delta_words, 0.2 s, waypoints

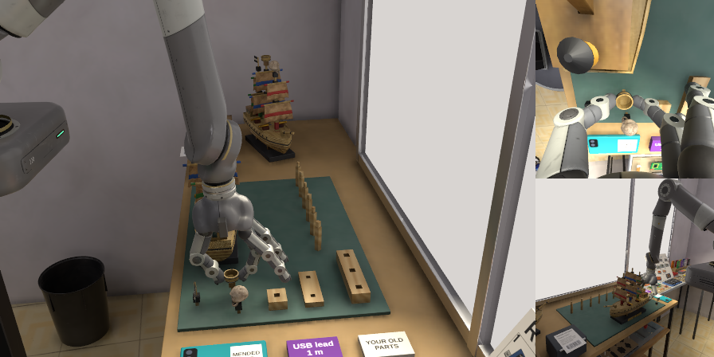R -92 607 847, 5 100 1, 100 -5 8, 24, tips 0 -26 175, 30 104 172, 0 21 178, -30 103 173. Base. Camera 668, -1 43 90, 100 3 0

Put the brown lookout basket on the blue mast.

R left 1 up 32 away 1 tipaway 0 close 15t500510497i500496502m500482493r500495503
